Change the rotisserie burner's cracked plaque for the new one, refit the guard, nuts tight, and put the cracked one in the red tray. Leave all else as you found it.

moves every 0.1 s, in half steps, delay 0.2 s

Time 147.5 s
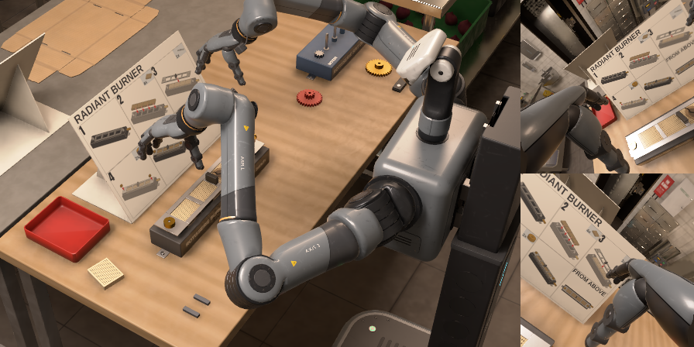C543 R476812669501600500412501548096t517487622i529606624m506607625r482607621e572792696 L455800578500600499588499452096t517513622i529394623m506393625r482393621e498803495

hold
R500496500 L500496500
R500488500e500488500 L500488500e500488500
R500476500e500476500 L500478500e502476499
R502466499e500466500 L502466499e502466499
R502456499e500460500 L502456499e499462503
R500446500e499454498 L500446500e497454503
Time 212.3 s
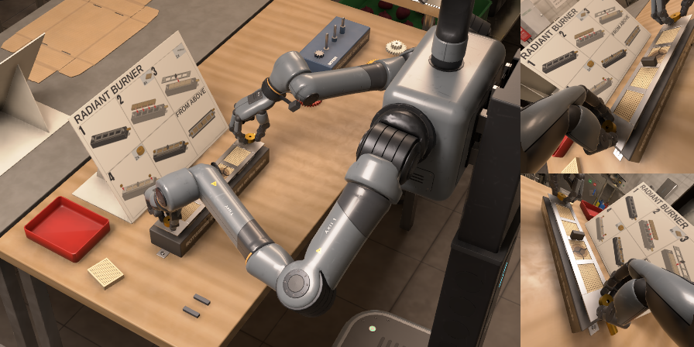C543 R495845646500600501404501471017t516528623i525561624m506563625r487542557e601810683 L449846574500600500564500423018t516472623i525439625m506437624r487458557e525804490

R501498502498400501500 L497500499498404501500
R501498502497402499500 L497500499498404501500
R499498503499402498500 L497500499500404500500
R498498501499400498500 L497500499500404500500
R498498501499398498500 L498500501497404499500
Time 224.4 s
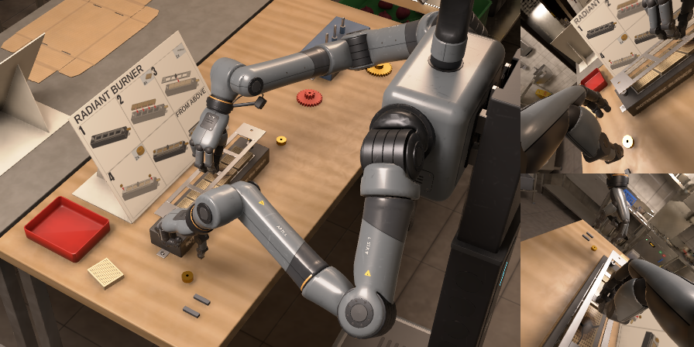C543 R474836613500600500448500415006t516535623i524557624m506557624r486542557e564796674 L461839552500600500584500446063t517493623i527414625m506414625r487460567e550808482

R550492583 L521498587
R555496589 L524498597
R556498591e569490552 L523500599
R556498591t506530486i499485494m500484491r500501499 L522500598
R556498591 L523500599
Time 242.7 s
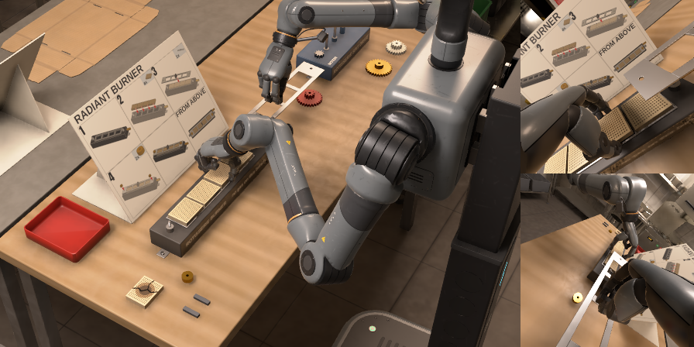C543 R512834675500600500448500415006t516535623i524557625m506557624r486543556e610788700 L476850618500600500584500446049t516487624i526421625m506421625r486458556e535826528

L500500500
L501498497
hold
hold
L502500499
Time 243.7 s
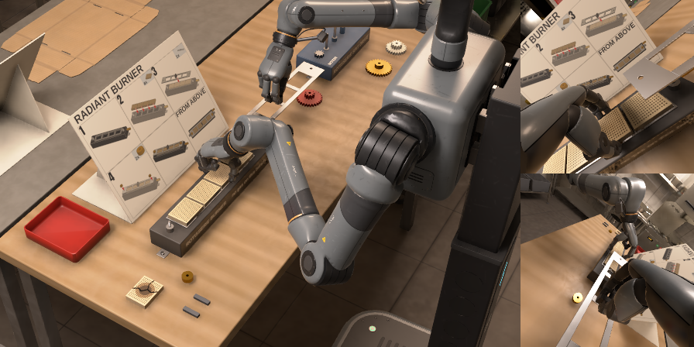C543 R512834675500600500448500415006t516535623i524557625m506557624r486543556e610788700 L476850618500600500584501446049t516487624i526421625m506421625r486458556e535827527

Lt500501500i500498500m500498500
L499498498t500502500i500498500m500498500
L499496498t500504500i500496500m500496500
L500488500i500496500m500496500r500501505
L500476500t501501500r500503506
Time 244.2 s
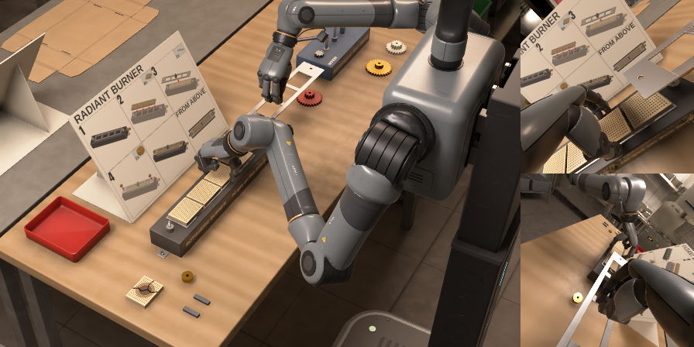C543 R512834675500600500448500415006t516535623i524557625m506557624r486543556e610788700 L476849618500600500584500446056t516490624i527418625m506418625r486458556e535827527

R495496489 L498466490r500503507
R488496477 L494460476500498500500r500501506
R474496457 L485464452
R461496438 L475474426500498500500r500499503
R453496420500498500500 L467488407499496498500
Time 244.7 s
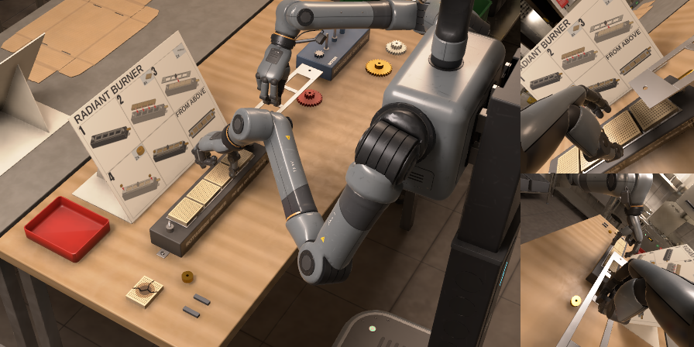C543 R510834672500600500448500415006t516535623i524557625m506557624r486543556e609788700 L475842615500600501585501447060t517492624i527415625m506415625r487461565e534826527

R446496410 L466496399
R443496407501498502500 L466498395500498500500
R445496406 L466498395500496500500
R444496405t504530487 L469500396
R444496405500498500500 L470500395500496500500
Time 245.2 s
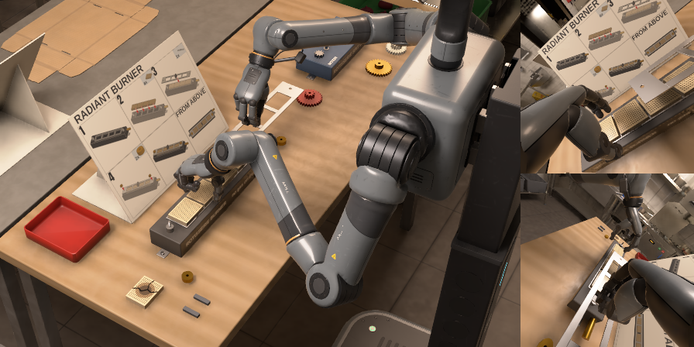C543 R496834649500600500449500414006t516535623i524557625m506557624r486543556e593793695 L467839589500600501586500449060t517492624i527415625m506415625r487460567e538824512

R445496406 L477500394
R446496408 L483500398
R449498416499500503500 L491504407498498501500
R456498426499498503500 L502510420498496501500
R464504439 L506526440
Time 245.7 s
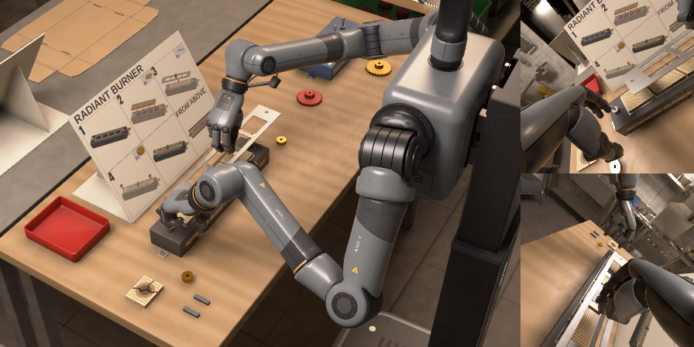C543 R481834624501600500450501413006t517535623i524557625m506557624r486543556e573795683 L460839561500600501587500451060t517492624i527415625m506415625r487460567e547819497

R472510451 L504544456500498500500
R482516469 L503554472500498500500
R491516484 L501552487
R498510495 L501540497498498501500
R500502500 L503526501
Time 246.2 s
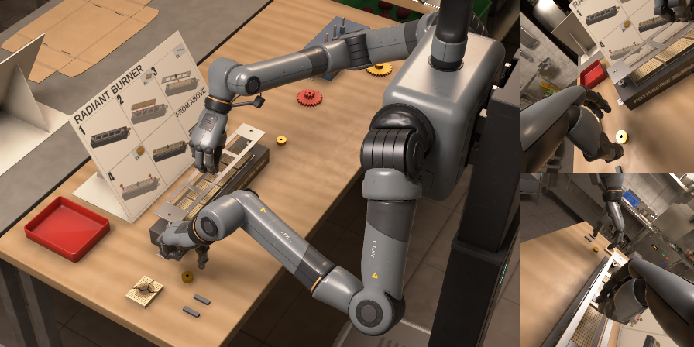C543 R472838611500600500451500413006t517535623i524557625m506557624r486543556e562795672 L460849548500600501588500453060t517492624i527415625m506415625r487460567e557817492

R500498500 L503514501
hold
hold
hold
hold
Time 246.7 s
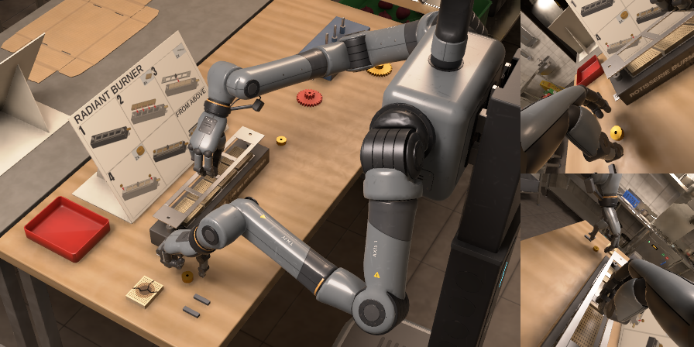C543 R472839610500600500451500413006t517535623i524557625m506557624r486543556e561796671 L460855548500600500589500454060t517492624i527415625m506415625r487460567e559818493

R503496501500498500500
R502500499
R500504500
R502508499
R502506499
R502506499
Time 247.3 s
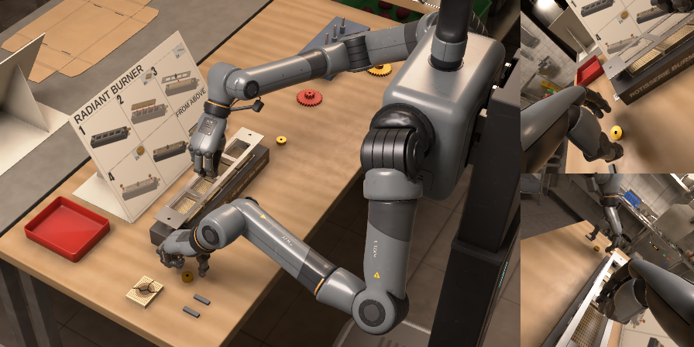C543 R472840610500600500452500412006t517535623i524557625m506556624r486543556e561796671 L461855548500600500589500454060t517492624i527415625m506415625r487460567e559818493

R502506499
R502508499
R500508500
R500508500
R500506500
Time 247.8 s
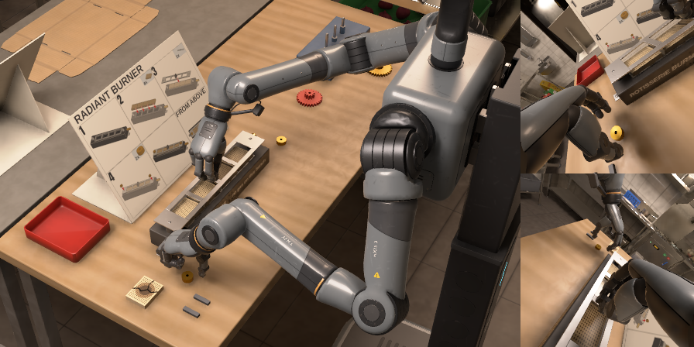C543 R472843610500600500452500412006t517535623i524557625m506556624r486543556e562797671 L461855548500600500589500454060t517492624i527415625m506415625r487460567e559818493

R502506499
R502506499
R500504500
R500502500
hold
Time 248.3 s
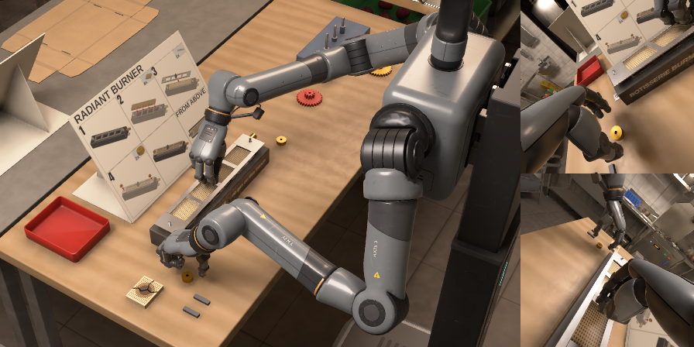C543 R472845610500600500452500412006t517535623i524557625m506556624r486543556e562798670 L461855548500600500589500454060t517492624i527415625m506415625r487460567e559818493

hold
R503500501
R505498502
R505498502
hold
R504500500
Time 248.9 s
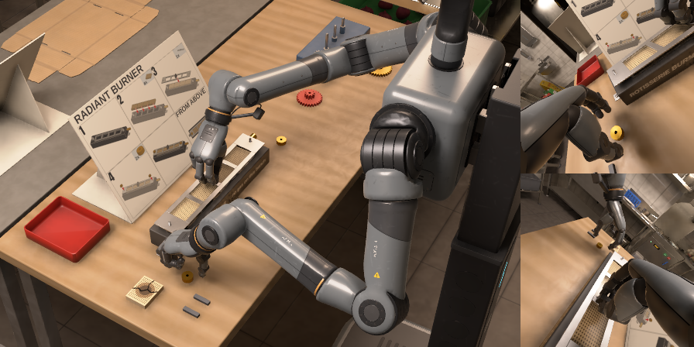C543 R472845610500600500452500412006t517535623i524557625m506557624r486543556e562798670 L460855548500600500589500454060t517492624i527415625m506415625r487460567e559818493

hold
R499500498
R495500498
R495502498
hold
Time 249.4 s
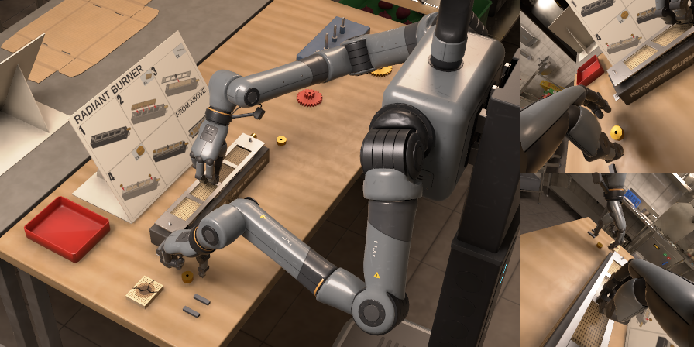C543 R473845610500600500452500412006t517535623i524557625m506556624r486543556e562798670 L461855548500600500589500454060t517492624i527415625m506415625r487460567e559818493

R503496501
R504498500
R504498500
hold
hold
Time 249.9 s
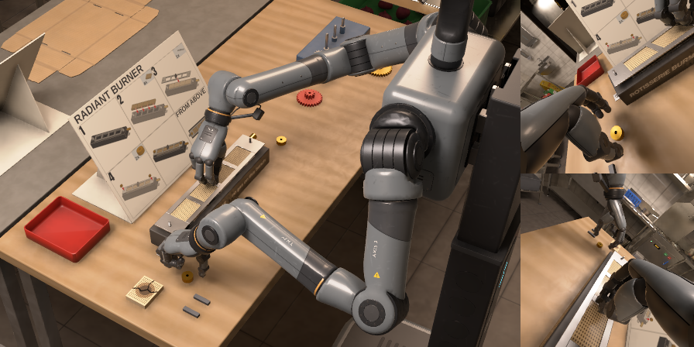C543 R472846610500600500452500412006t517535623i524557624m506556624r486543556e562798670 L461855548500600500589500454060t517492624i527415625m506415625r487460567e559818493

R502500499t502516495i499492497m500492496
R502498499t500501500i500499500m500499500
Rt500499500i500501500m500501500
Rt500499500i500502500m500502500
R503498501t500499499i500502499m500502499
R503496501t500498500i500503500m500503500
R500484500t500492500i501509500m500508500r500498504
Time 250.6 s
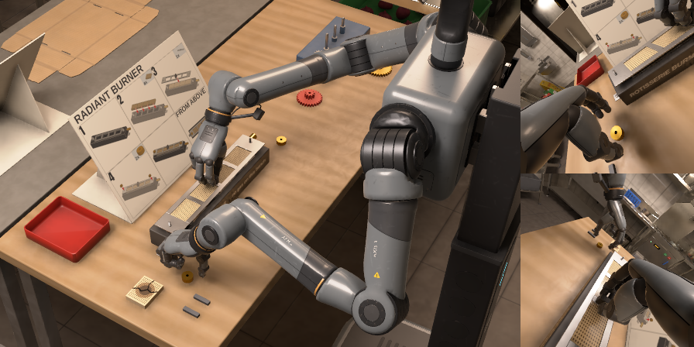C543 R472845610500600500452500412010t516532624i525559625m506558624r486543556e562798670 L461855548500600500589500454060t517492624i527415625m506415625r487460567e559818493

R501474502500502500500t500488500i501513500m500513500r500499505
R511472515m500512500r500499505
R525476531500504500500r500499506
R539484553500504500500
R553492570500506500500r500499504
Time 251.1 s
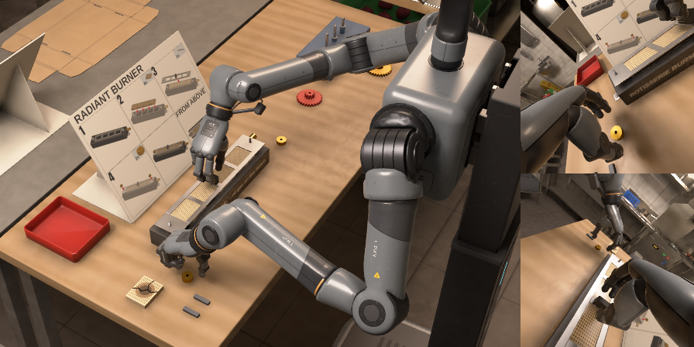C543 R474840612500600500451500413035t516521623i526572624m506572624r487542561e565797674 L460855548500600500589500454060t517492624i527415625m506415625r487460567e559818493

R564496583500506500500
R569500585499506498500e582496560
R570500587499506498500r500500501
R569500590499506498500
R569502590501506497500
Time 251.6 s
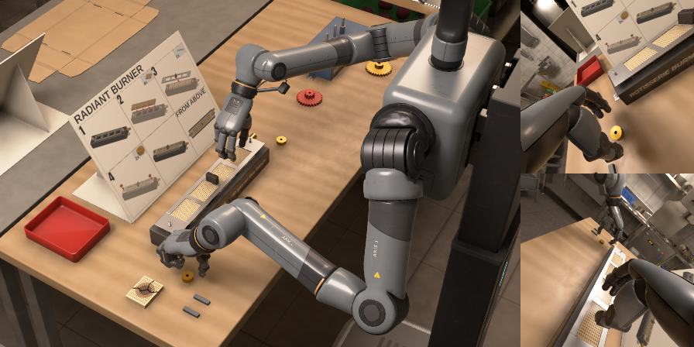C543 R490838632499600500446499416037t516520623i526573624m506574624r487541566e585798689 L461855548500600500589500454060t517492624i527415625m506415625r487460567e558818493

R568504588501506497500
R566508584500506500500
R561518578500506500500
R550534563499506498500
R536548545499506498500
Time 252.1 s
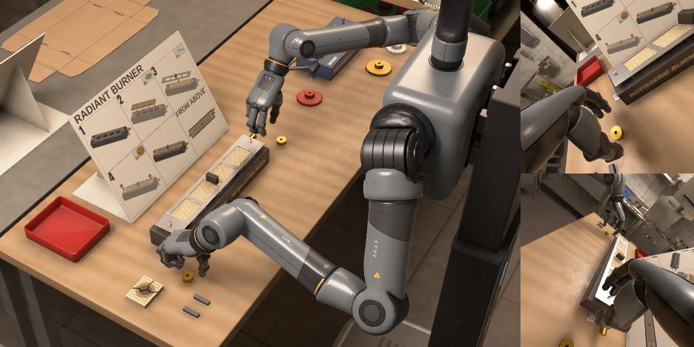C543 R508840656499600500441499419037t516519623i526573624m506574624r487541567e609793697 L461855548500600500589500454060t517492624i527415625m506415625r487460567e558818493

R519554527
R508550514502502499500
R503536503502502499500
R501524502
R500512500
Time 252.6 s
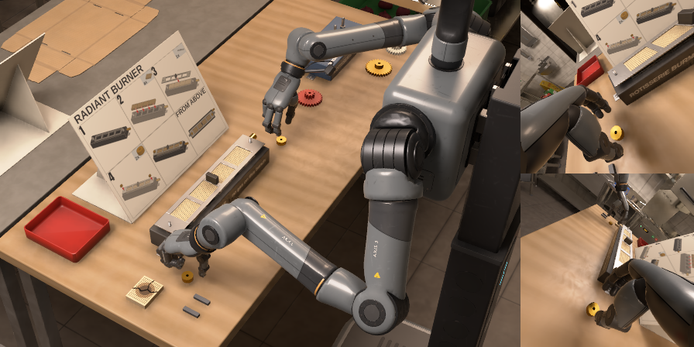C543 R515851664500600500438499422037t516519623i526573624m506574624r487541567e615794697 L461855548500600500589500454060t517492624i527415625m506415625r487460567e558818493

hold
hold
hold
R500510500 L499512498t500495500i500504500m500506500
R499522498 L497522499t500489500i499510500m500511500
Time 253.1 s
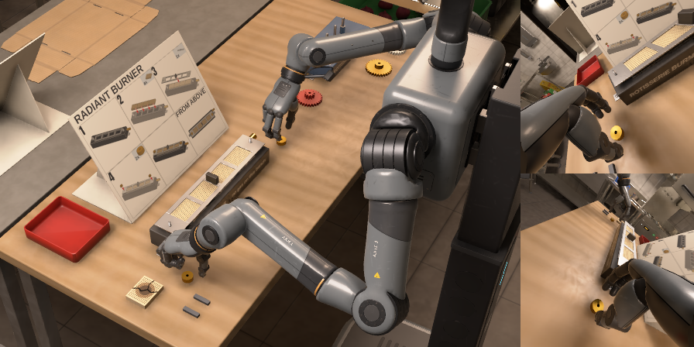C543 R515854664500600500437500422037t516519623i526573624m506574624r487541567e615795696 L461855548500600500589500454060t517492624i527415625m506415625r487460567e559818493

R499530498 L497530499t500489500i499511500
R500530500 L498530501t500496500i500501500m500502500
R500524500 L500524500t500501500i500503500m500502500
R500516500 L502516499t500501500m500501500
R502508499 L502510499t500495499i499506499m500504499r500500499
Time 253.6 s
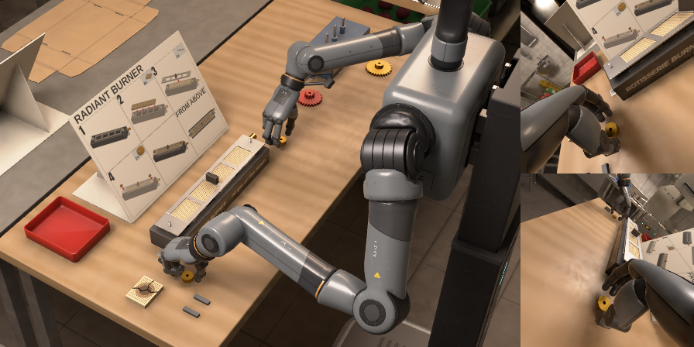C543 R515861664500600500437500422037t516519623i526573624m506574624r487541567e615798695 L460861548500600500589500454043t517483624i526423625m506424625r487460567e559819494

Lt500498500i500501500m500501500r500500501
R500500500 Lt500497500i500501500m500501500r500500501
Li500499500m500499500
Rt501503500i500498500m500498500 Lt500498500i500504500m500503500
Rt501505500i500496500m500496500 Lt500495500i499506500m500505500r500500499
Rm500496500
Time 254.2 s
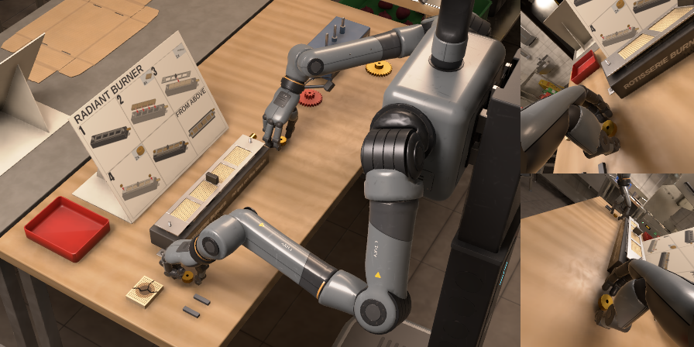C543 R515862664500600500437500422037t516519623i526573624m506574624r487541567e615798694 L460862548500600500589500454038t517481624i526427625m506427624r487460567e560819494

Rt500504500i500496500m500496500 Lt500495500i499506500m500505500
Rt500503500i500496500m500496500 Lt500495500i499506500m500505500
Rt500503500i500496500m500496500 Lt500495500i499506500m500505500
Rt500503500i500496500m500496500 Lt500494500i499507500m500505500
Rt500504500i500496500m500496500 Lt500499500i500502500m500505500
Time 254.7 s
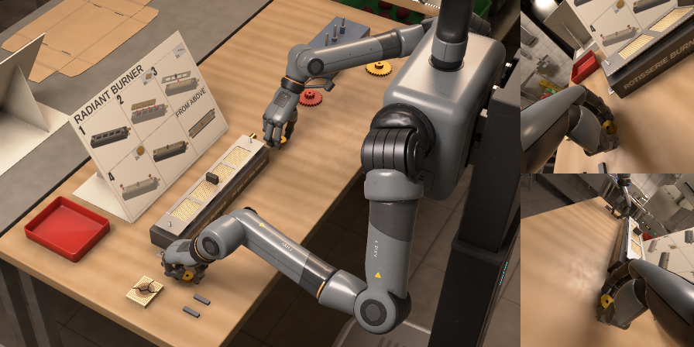C543 R515862664500600500437500422025t517525623i525567624m506567624r487541567e615798694 L460862548500600500589500454024t517476624i525436625m506434625r487460566e560819494

Ri500496500m500496500 Li500501499m500505500
Rt500499500i500496500m500501500 Lm500503500
Ri500496500 Lt501490498i499507498m500502499
Rt500503500i500499500m500498500 Lt501484497i499510498m500504498r500500497
Rt501510498i500498499m500495499r500500498 Lt502480495i499512497m500506497
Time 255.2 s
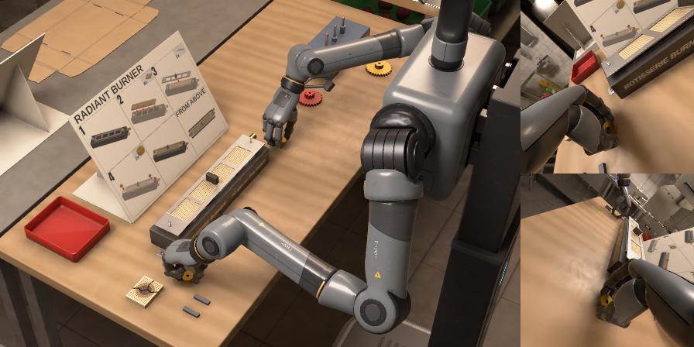C543 R515862664500600500437500422021t517526624i525562625m506565625r487541567e615798694 L460862548500600500589500454021t517476624i525438625m506439625r487460566e560819494

Rt501512498m500494499r500500497 Lm500506497r500500497
Rt500509498m500496498 Lr500500497
Rt500509498i500496499m500495498r500500497 Lr500500497
Rt500510497m500494497r500500497 Lr500500497
Ri500495499m500494498
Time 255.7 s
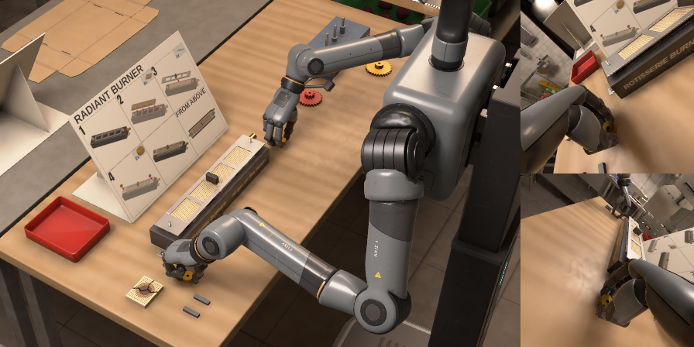C543 R516862664500600500437500422018t517529624i525562624m506564625r487541563e615798694 L460862548500600500589500454018t516474624i525439625m506440624r487460562e560819494

Rt501512497i500495499m500493498r500500497 Lr500499497
R500498500i500494498 L500500500
R500488500r500501497 L500490500
R500474500500502500500t501512497m500492497r500501497 L498474501r500499498
R500456500500504500500t501513496 L500454500500498500500
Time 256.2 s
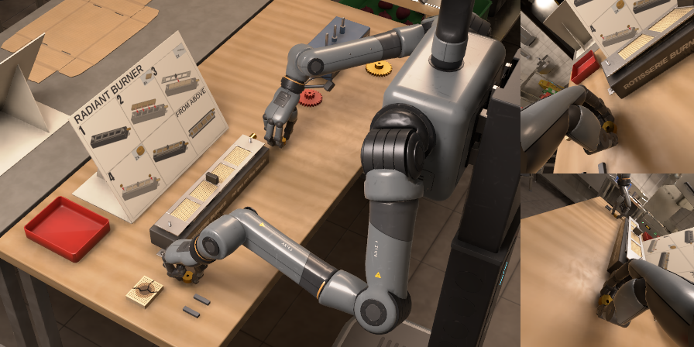C543 R516861664500600500437500422017t517529623i525561624m506564625r487541559e615798694 L460862548500600500589500454018t516474624i525439625m506440624r487459558e560819494

R500440500500506500500 L500438500500496500500
R497428497500508500500r500501499 L497428503500496500500
R491424491500510500500 L494424511500496500500
R484436483500508500500 L491434524502496499500
R474452477498506501500 L484450533
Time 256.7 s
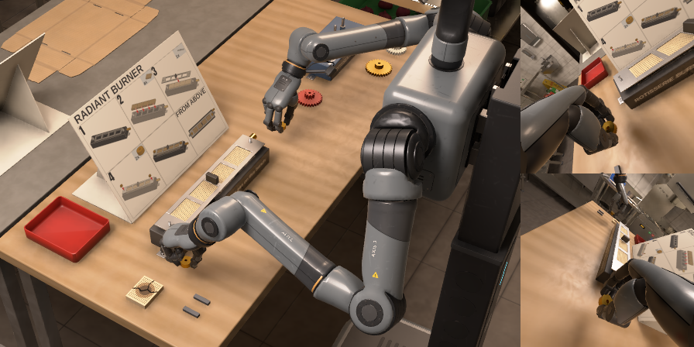C543 R515847664500600500433500426017t517529623i525561624m506564625r487542557e616794697 L460847549500600500590500456018t516474624i525439625m506440624r487458556e557818493

R462470469497508499500t501514497m500492497 L475470551500496500500
R453486460499508498500t501514496 L470488564
R449496455500508500500i500494498 L469498569500496500500
R450500457501508502500t501516495m500491496 L470500566500496500500
R459502462501506502500t501515496 L475500557500496500500
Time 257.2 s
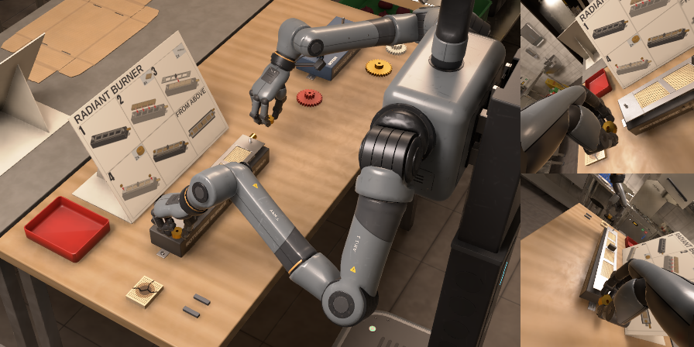C543 R506838655500600499428500431017t517529623i525561624m506564625r486543556e608794697 L454838562500600500591500459018t516474624i525439625m506440624r487458556e544819498

R466504469501506502500 L481504546
R477506478 L487508530
R487510486 L493510519
R495506494 L498506510
hold
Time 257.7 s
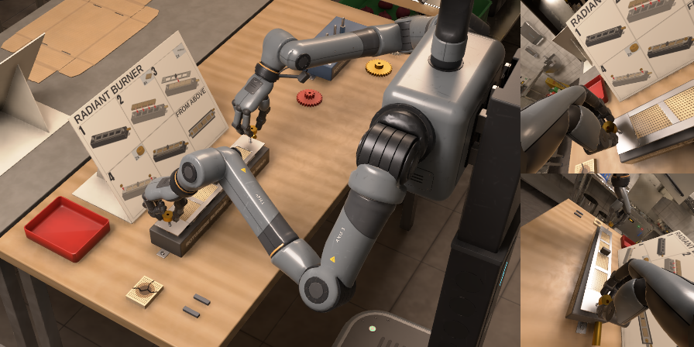C543 R496839647500600500425500434017t517529623i525561624m506564625r486543556e597798693 L448840574500600500592500461018t516474624i525439625m506440624r487458556e534821508

hold
hold
L501500497
R498500501 L503500497
R497502499 L505502498
R499506498 L504506498
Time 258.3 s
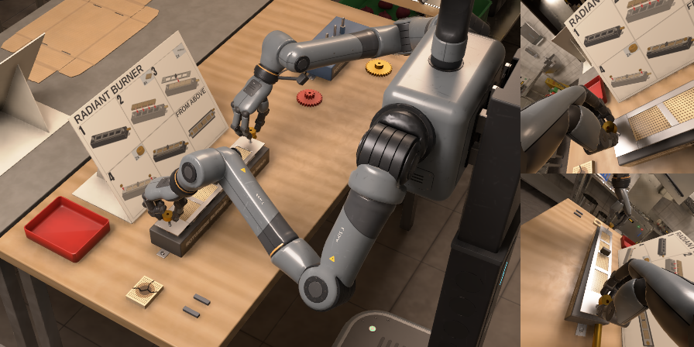C543 R496840647500600500425500434017t517529623i525561624m506564625r486543556e597799692 L448840574500600500592500461018t516474624i525439625m506440624r487458556e534821508

R500510500 L502510499
R501510502 L500510500
R500510500 L500510500
R502510499 L500510500
R502510499 L500510500
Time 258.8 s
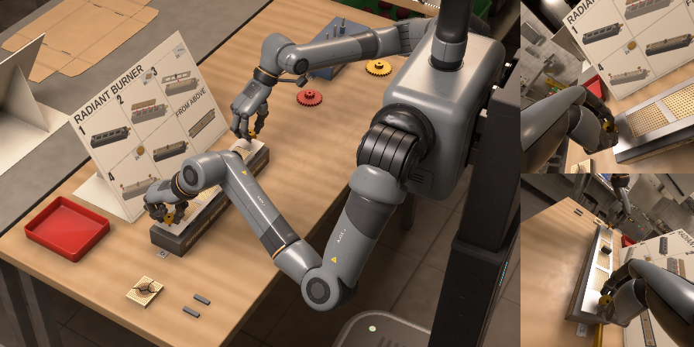C543 R495842647500600500425500434017t517529623i525561624m506564625r486543556e596799692 L449842574500600500592500461018t516474624i525439625m506440624r487458556e535821508

R500500500 L500500500
hold
hold
hold
hold
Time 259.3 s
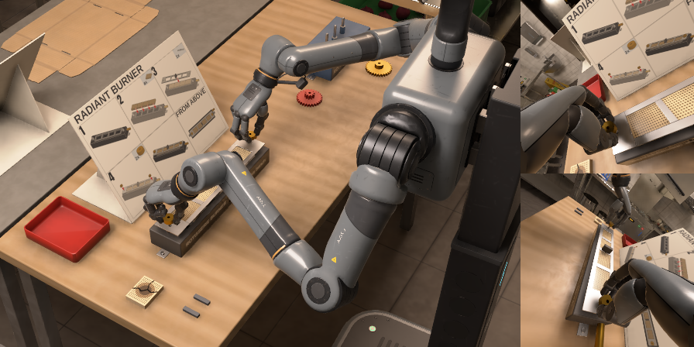C543 R495843647500600500425500434017t517529623i525561624m506564625r486543556e597800692 L449843574500600500592500461018t516474624i525439625m506440624r487458556e535822508

R500498500
hold
R500502500
R500504500
R500508500
R500510500
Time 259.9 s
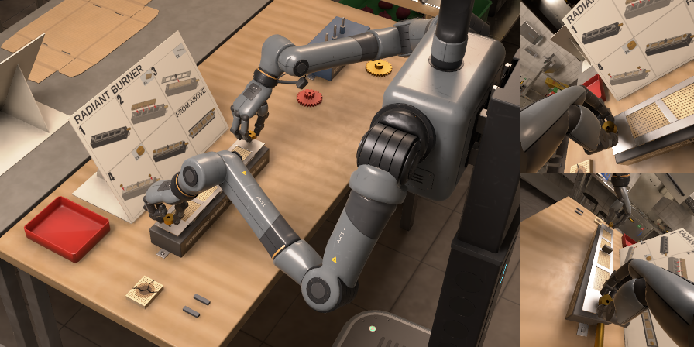C543 R495843647499600500425500434017t517529623i525561624m506564625r486543556e597800692 L449842574500600500592500461018t516474624i525439625m506440624r487458556e535821508

R500510500
R500510500
R500508500
hold
R500500500 L500500500
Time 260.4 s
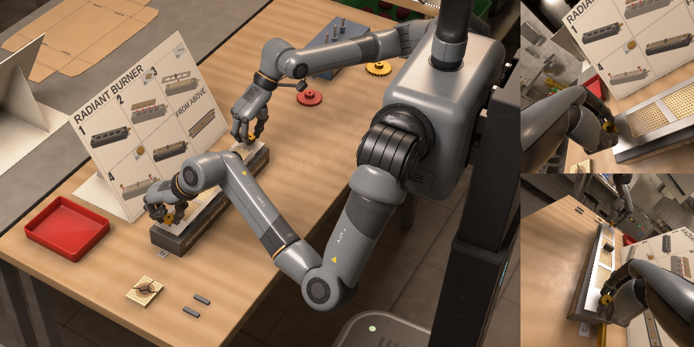C543 R495845647499600500425499434017t517529623i525561624m506564624r486543556e597800691 L449842574500600500592500461018t516474624i525439625m506440624r487458556e535821508

hold
hold
hold
hold
hold
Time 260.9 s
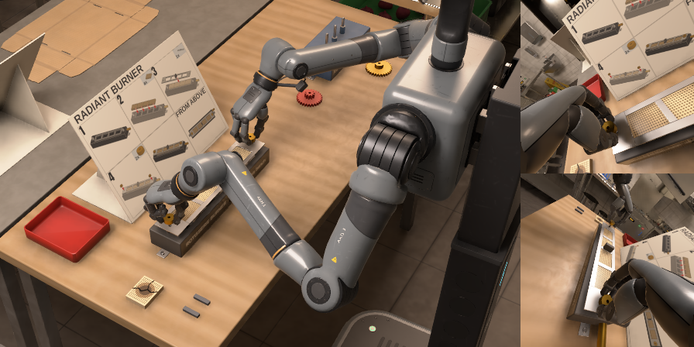C543 R495845647499600500425500434017t517529623i525561624m506564624r486543556e597800691 L449842574500600500592500461018t516474624i525439625m506440624r487458556e535822508

L498500501
L496502502
L496502502
L497502499
L498502496
L500504496
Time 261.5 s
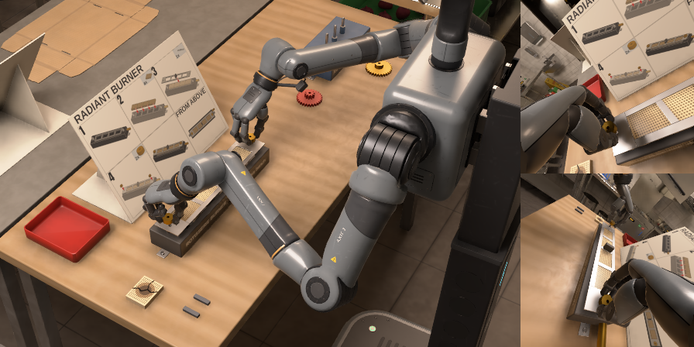C543 R495845647499600500425500434017t517529623i525561624m506564624r486543556e597800691 L448843574500600500592500461018t516474624i525439625m506440624r487458556e535821508

L503504497
L505502498
hold
L504504500
L503504503
